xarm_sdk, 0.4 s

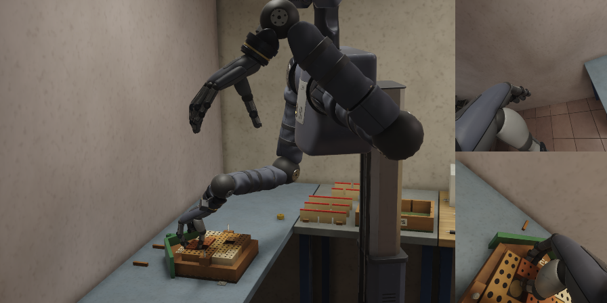R 447 -90 77, 0 -3 -100, 91 -42 1, 25, tips 14 25 124, 24 65 126, 6 66 125, -10 42 56, -22 42 51. L 354 495 568, 0 0 -100, -100 0 0, 96, tips 15 12 123, 21 -106 124, 4 -106 125, -13 -107 122, -28 -104 102. Base. Camera 410 1638 797, -5 -97 -24, -100 6 -4
right.set_servo_cartesian([447.3, -90.4, 77.0, 179.5, 1.5, 65.3])
right.set_gripper_position(226)
right.move_thumb(14.5, 24.7, 124.3)
right.move_index(23.7, 64.6, 125.9)
right.move_middle(6.4, 65.8, 124.7)
right.move_ring(-10.3, 42.0, 56.5)
right.move_little(-21.8, 41.7, 51.4)
left.set_servo_cartesian([354.0, 495.1, 568.1, -180.0, 0.0, -90.1])
left.set_gripper_position(850)
left.move_thumb(15.0, 12.0, 123.1)
left.move_index(21.1, -105.7, 124.2)
left.move_middle(4.0, -106.2, 125.3)
left.move_ring(-12.6, -106.9, 121.5)
left.move_little(-28.2, -104.4, 102.2)
base.move(0.0, 0.0, 0.0)

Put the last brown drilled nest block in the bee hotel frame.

right.set_servo_cartesian([446.9, -90.8, 72.8, 179.5, 1.6, 65.3])
right.set_gripper_position(93)
right.move_thumb(17.3, 39.8, 120.3)
right.move_index(22.7, 55.6, 122.9)
right.move_middle(5.4, 59.8, 122.7)
right.move_ring(-10.5, 42.2, 56.4)
right.move_little(-21.1, 40.9, 52.0)
left.set_servo_cartesian([353.9, 495.1, 568.1, -180.0, 0.0, -90.1])
